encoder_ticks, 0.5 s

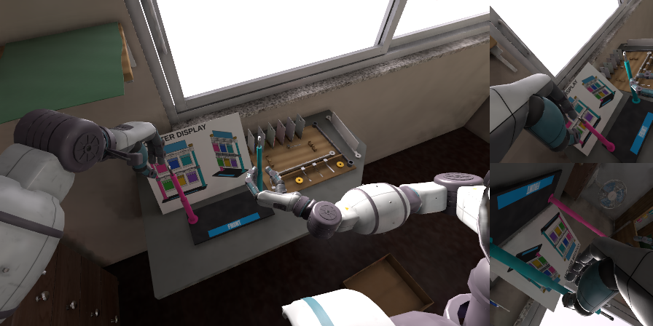R joints 77 29 -87 126 -35 -55 -8, 621 152 200, 100 3 1, -3 100 1, 24, tips 21 35 153, 30 80 154, 5 80 154. L joints 78 99 -33 124 96 -61 12, 561 444 404, 6 -2 -100, -94 32 -6, 20, tips 22 -37 153, 30 -78 155, 6 -78 154. Torso joints 429. Base. Camera 132 279 865, 63 -9 -77, -21 -98 -5
2930,2380,1060,3486,1651,1419,1963,24,21,35,153,30,80,154,5,80,154,2932,3171,1671,3458,3144,1355,2182,20,22,-37,153,30,-78,155,6,-78,154,429,0,0,2048

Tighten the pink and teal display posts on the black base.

3061,2374,930,3486,1646,1348,2079,26,22,35,153,30,81,154,5,81,154,2932,3172,1669,3458,3144,1358,2180,20,22,-37,153,30,-78,155,6,-78,154,429,0,0,2048
